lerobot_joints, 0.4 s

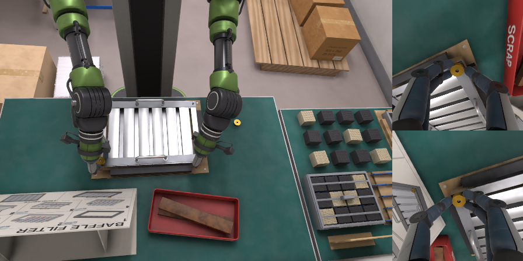R joints -15 -4 82 -25 -44 -141, 477 -151 56, 0 0 -100, -98 21 0, 19, tips 0 -18 146, 12 18 147, -12 17 147. L joints -4 -5 83 24 -44 142, 473 159 55, 0 -1 -100, 86 -50 0, 21, tips 0 22 146, 12 -16 147, -12 -17 147. Torso joints 829. Base. Camera 787 3 877, -44 16 -88, 9 99 14
{"right_j1.pos": -14.6, "right_j2.pos": -4.2, "right_j3.pos": 82.1, "right_j4.pos": -24.9, "right_j5.pos": -43.7, "right_j6.pos": -140.6, "right_grip.pos": 15, "right_thumb_x.pos": 0.0, "right_thumb_y.pos": -18.3, "right_thumb_z.pos": 146.1, "right_index_x.pos": 11.5, "right_index_y.pos": 18.3, "right_index_z.pos": 147.1, "right_middle_x.pos": -11.5, "right_middle_y.pos": 17.4, "right_middle_z.pos": 147.2, "left_j1.pos": -4.3, "left_j2.pos": -4.8, "left_j3.pos": 82.7, "left_j4.pos": 24.5, "left_j5.pos": -43.6, "left_j6.pos": 141.5, "left_grip.pos": 17, "left_thumb_x.pos": 0.0, "left_thumb_y.pos": 21.7, "left_thumb_z.pos": 145.8, "left_index_x.pos": 11.5, "left_index_y.pos": -15.8, "left_index_z.pos": 147.3, "left_middle_x.pos": -11.5, "left_middle_y.pos": -16.7, "left_middle_z.pos": 146.8, "t1.pos": 828.9, "forward.pos": 0.0, "left.pos": 0.0, "turn_left.pos": 0.0}

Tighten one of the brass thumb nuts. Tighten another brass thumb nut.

{"right_j1.pos": -14.9, "right_j2.pos": -4.1, "right_j3.pos": 81.9, "right_j4.pos": -26.1, "right_j5.pos": -44.2, "right_j6.pos": -138.3, "right_grip.pos": 1, "right_thumb_x.pos": 0.0, "right_thumb_y.pos": -3.2, "right_thumb_z.pos": 139.4, "right_index_x.pos": 11.5, "right_index_y.pos": 5.3, "right_index_z.pos": 142.1, "right_middle_x.pos": -11.5, "right_middle_y.pos": 3.9, "right_middle_z.pos": 142.2, "left_j1.pos": -4.1, "left_j2.pos": -4.7, "left_j3.pos": 82.6, "left_j4.pos": 25.5, "left_j5.pos": -44.3, "left_j6.pos": 139.5, "left_grip.pos": 0, "left_thumb_x.pos": 0.0, "left_thumb_y.pos": 1.6, "left_thumb_z.pos": 137.5, "left_index_x.pos": 11.5, "left_index_y.pos": -0.3, "left_index_z.pos": 140.3, "left_middle_x.pos": -11.5, "left_middle_y.pos": -3.5, "left_middle_z.pos": 140.6, "t1.pos": 828.8, "forward.pos": 0.1, "left.pos": 0.0, "turn_left.pos": 0.0}
